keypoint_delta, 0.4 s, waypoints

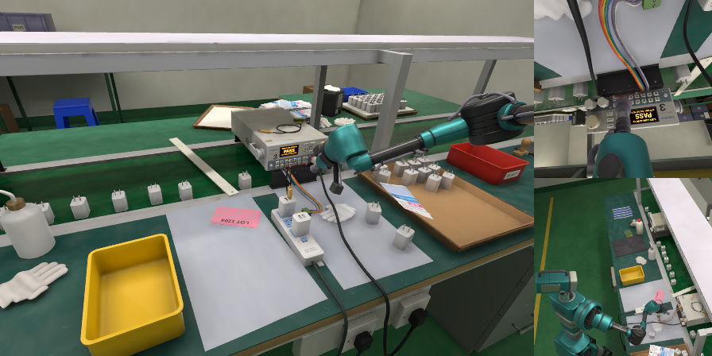R 149 392 734, -24 74 63, -91 5 -40, 40. Camera 496, 2 50 86, 100 -3 0

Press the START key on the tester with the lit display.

R517520546479455535483465528
